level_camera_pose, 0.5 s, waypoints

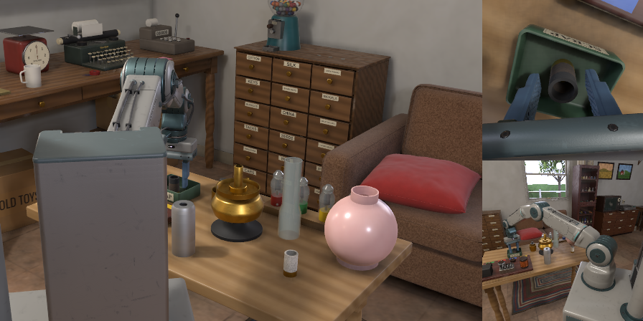R -159 638 1506, -1 100 0, -98 -1 21, 48. Base. Camera 1460, 1 36 93, 100 -3 0
R460660626499600500402499521048 B500500500

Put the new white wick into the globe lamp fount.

R463642619499600500403499526048
